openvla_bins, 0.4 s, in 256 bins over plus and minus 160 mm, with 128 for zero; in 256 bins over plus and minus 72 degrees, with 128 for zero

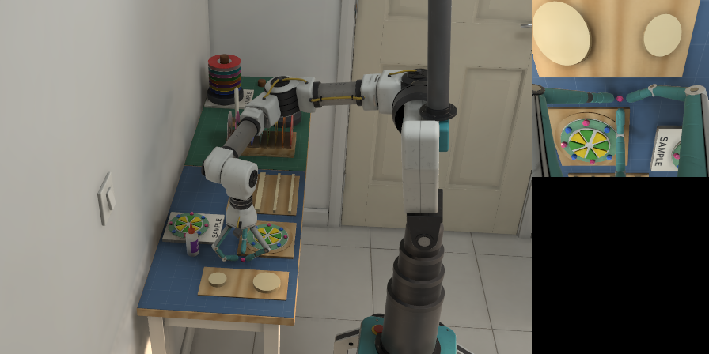R -64 238 2072, 0 83 56, -82 -32 48, 23, tips 0 -19 167, 16 9 168, -15 9 167. Base. Camera 2099, 0 -83 -56

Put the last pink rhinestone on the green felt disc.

127 122 118 128 128 128 34 128 128 128 128 128 128 128 128 128 128 128 128
